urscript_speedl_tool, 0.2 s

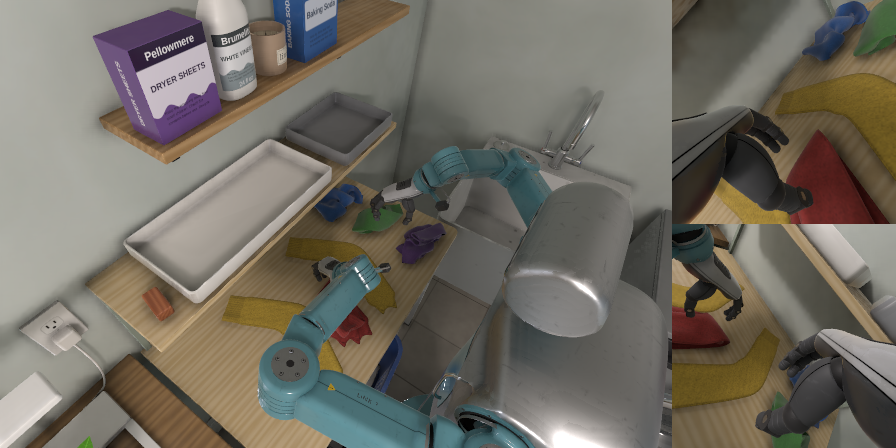R 171 725 666, 0 100 0, -97 0 25, 60, tips 15 9 124, 21 85 126, 4 85 125. L 12 848 529, -1 100 1, 65 2 -76, 63, tips 15 -8 124, 21 -86 125, 4 -86 125. Base. Camera 1787, 2 75 66, 100 -3 0

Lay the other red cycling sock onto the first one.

speedl(in_tool([0.000, 0.000, 0.000, 0.00, 0.00, 0.00]), a=5) # right
rq_move(95) # right
set_thumb([0.000, 0.000, 0.000]) # right
set_index([0.000, 0.000, 0.000]) # right
set_middle([0.000, 0.000, 0.000]) # right
speedl(in_tool([0.004, -0.038, 0.074, -0.09, -0.01, -0.06]), a=5) # left
rq_move(88) # left
set_thumb([0.000, 0.000, 0.000]) # left
set_index([0.000, 0.000, 0.000]) # left
set_middle([0.000, 0.000, 0.000]) # left
set_base([0.000, 0.000, 0.00])
